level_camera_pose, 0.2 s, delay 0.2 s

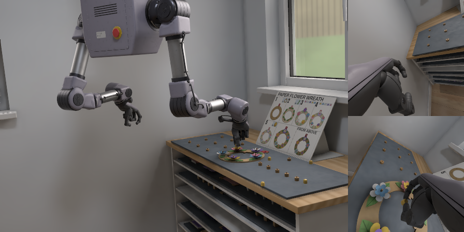R 260 461 1857, 0 100 0, 15 0 99, 1, tips 14 34 108, 22 55 110, 5 45 63, -12 42 56, -28 39 51. L -238 370 2083, 0 100 0, -49 0 -87, 23, tips 15 -20 108, 23 -73 109, 5 -43 74, -11 -40 66, -27 -37 59. Base. Camera 519, -1 16 99, 100 7 0
R565615714500600500515500599001t500500500i500500500m500500500r500500500l500500500 L440593771500600500451500413023t500500500i500500500m500500500r500500500l500500500 B500500500

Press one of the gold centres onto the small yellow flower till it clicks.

R568616733500600500515500599000t504512495i499488493r500501500l500501499 Lr500500499
